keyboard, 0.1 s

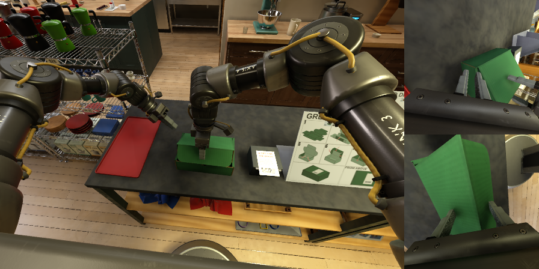R 6 517 370, 0 100 0, -12 0 -99, 77. L -134 545 510, 64 75 -14, 64 -63 -43, 16. Base. Camera 656, 0 76 64, 100 0 0

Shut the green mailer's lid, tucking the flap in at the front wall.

R> x1 L> d23 f6 w6 k1 q1 j3
